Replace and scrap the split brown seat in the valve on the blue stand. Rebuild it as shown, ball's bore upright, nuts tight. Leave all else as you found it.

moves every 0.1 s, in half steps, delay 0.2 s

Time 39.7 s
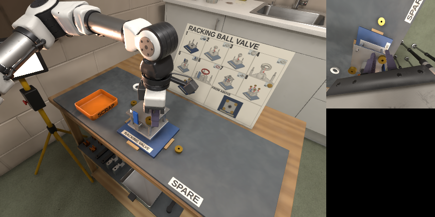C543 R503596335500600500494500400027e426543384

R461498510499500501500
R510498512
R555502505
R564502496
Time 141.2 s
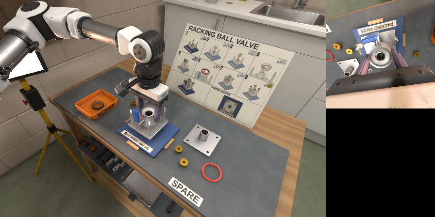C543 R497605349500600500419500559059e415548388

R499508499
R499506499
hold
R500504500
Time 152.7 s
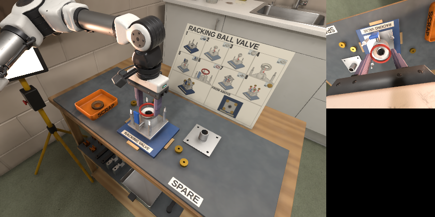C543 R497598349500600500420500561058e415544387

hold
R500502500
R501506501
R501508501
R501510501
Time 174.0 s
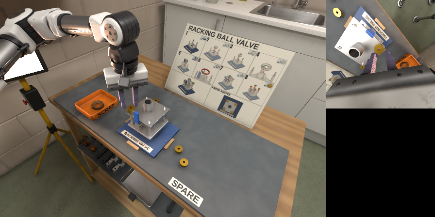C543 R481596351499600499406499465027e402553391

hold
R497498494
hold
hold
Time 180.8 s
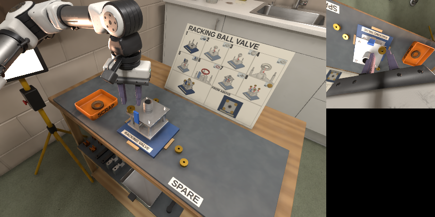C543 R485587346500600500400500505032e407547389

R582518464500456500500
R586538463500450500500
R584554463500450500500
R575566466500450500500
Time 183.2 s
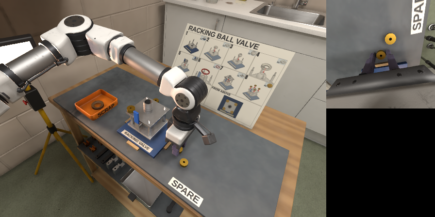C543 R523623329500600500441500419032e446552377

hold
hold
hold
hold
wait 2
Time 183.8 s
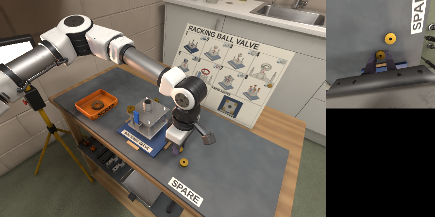C543 R523623329500600500441500419025e446552377

R500488500500492500494
R500470500500480500500
R499448504500458500500
R497428509501436501500
R491416516501420501500
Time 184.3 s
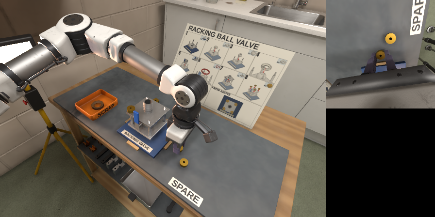C543 R522620329500600500446500416024e446551377

R485410525500410500500e470466505
R477416539500408500500e461484516
R471428552500408500500e455494521
R465446561501412501500e450486519
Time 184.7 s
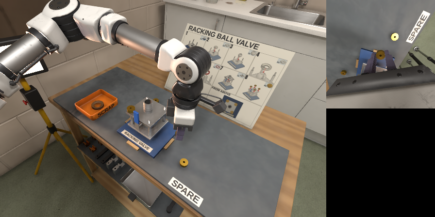C543 R521603332500600500498500400024e441541376

R461468565501418501500e444486519
R465488558500432500500e453506522
R473504543500448500500e465518520
R484510526499468501500
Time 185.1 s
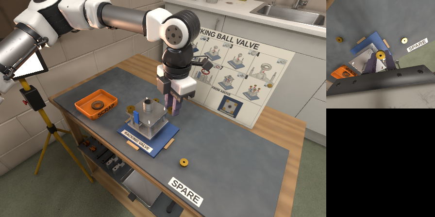C543 R514591344500600500559500419024e431539380

R493506510
hold
hold
hold
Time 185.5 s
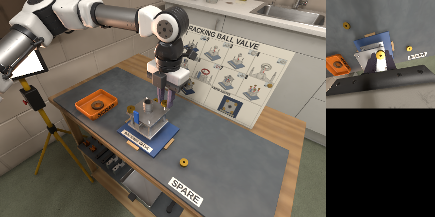C543 R510592351500600499577500437024e425541383

R500502500
R500506500
R500510500
R501510499
R500510500501498499500
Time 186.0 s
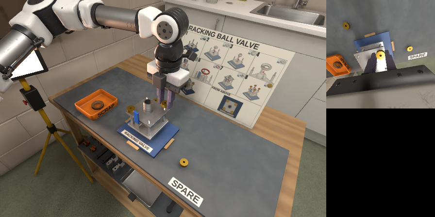C543 R510593351500600500577500436024e425541383

R500510500
R500508500500500500500
hold
hold
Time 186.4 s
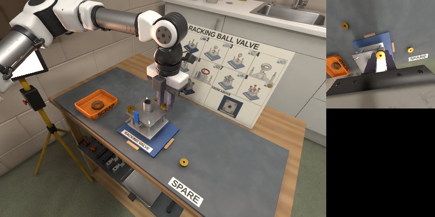C543 R510595351501600500578500437024e425542384

R500504500500546500500
R500504500500592500500
R501504499500612500500
R501504499500606500500
R501504499500568500500
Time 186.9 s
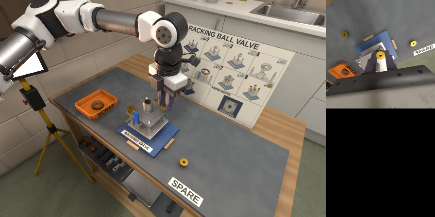C543 R510595351500600500554500416024e426545384

R501502499500528500500
hold
hold
R500500500
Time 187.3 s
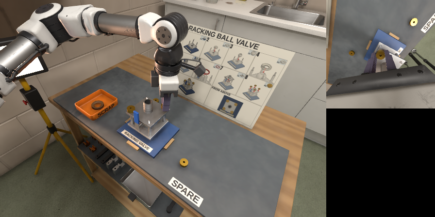C543 R510595351500600501507501400024e427548385

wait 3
R500500500500500500515
hold
R501500499
R515502495
R532504495500500500503
R533504500
R522504509
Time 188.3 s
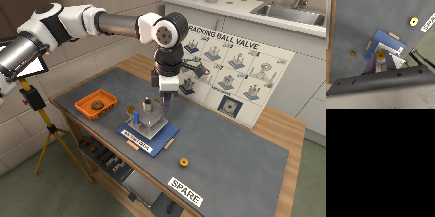C543 R510595351500600501507501400024e427548385

R475500512
R438498502
R442498492500500500500
R474498487
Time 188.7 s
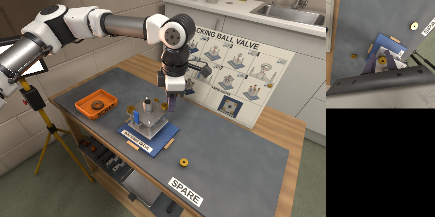C543 R513596351500600500506500400028e429548384

R525500488
R562502498
R557502506
R524502512
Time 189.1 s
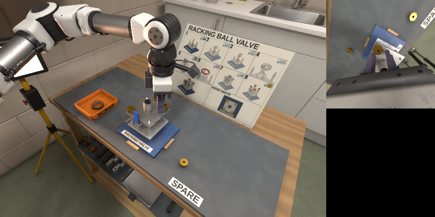C543 R509596350500600501507501400028e428548384

R475500512
R438500502
R443500491
R474498487
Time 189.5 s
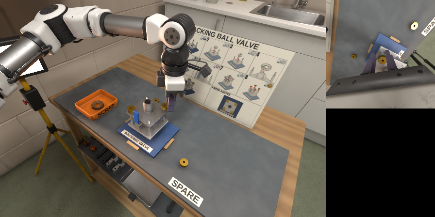C543 R511596351500600500506500400028e425548385

R525500488
R564502496
R560502506
R526502513
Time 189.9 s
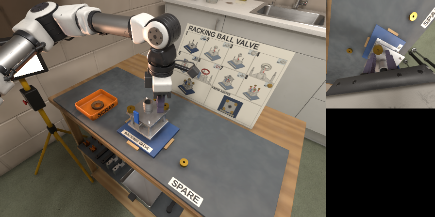C543 R507596350500600501507501400028e424547386

R476500511
R436498504
R442498492
R474500487
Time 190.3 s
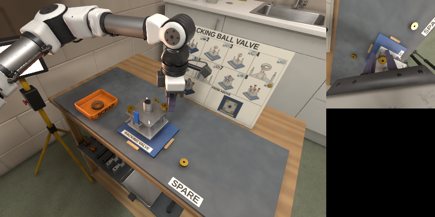C543 R513596351500600500506500400028e429548384

R525500488
R564502496
R558500508
R526500513
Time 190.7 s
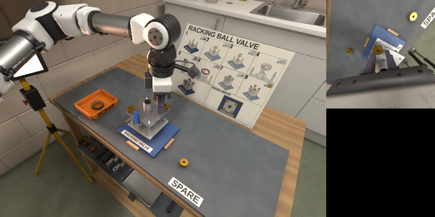C543 R507596350500600501507501400028e424547385

R476500511e475510512
R438500502
R442500492
R474500487
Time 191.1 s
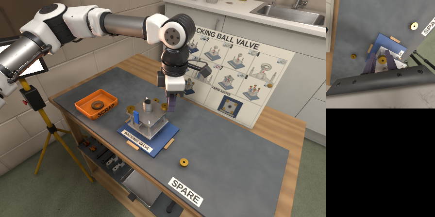C543 R513596351500600500506500400028e429548384

R525500488
R562502498
R558502499
R530500495
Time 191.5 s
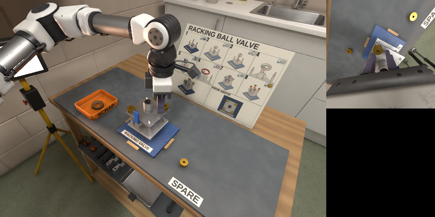C543 R507596350500600501507501400028e425548386

hold
hold
R499500510
R492500517
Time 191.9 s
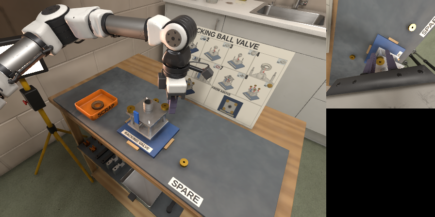C543 R515596350500600500507500400027e431548383

R462500511
R436500498
R447500492
R483500486
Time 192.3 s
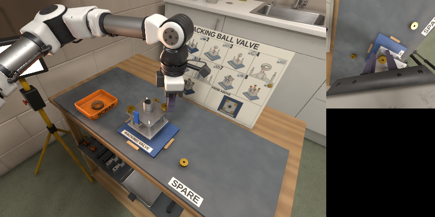C543 R512596351500600500506500400028e428548385

R535502489
R565502500
R554502509
R516500512
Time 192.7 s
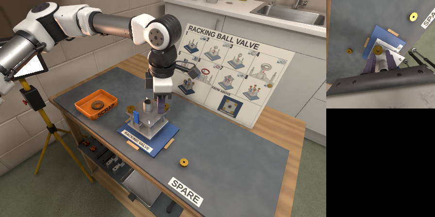C543 R508596350500600501507501400028e425547385

R466498510
R435500500
R449500491
R484500485
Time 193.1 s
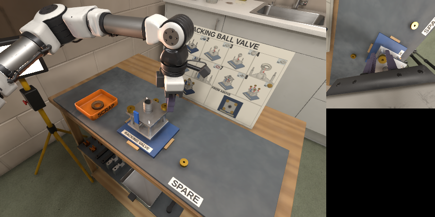C543 R512596351500600500506500400028e428548384

R535500489
R565502500
R555500508
R517500514
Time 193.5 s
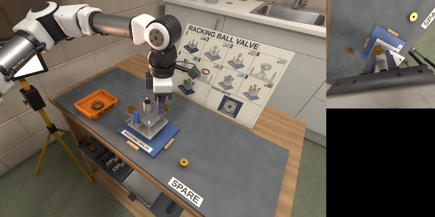C543 R508596350500600501507501400028e425547385

R465500511
R435500500
R449500491
R485500486
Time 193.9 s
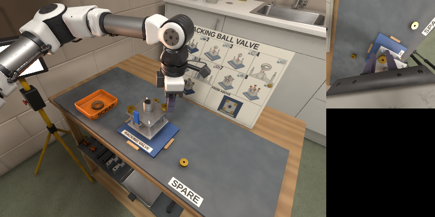C543 R510596351500600500506500400028e424547386

R535500489
R564500499
R553500508
R519500512
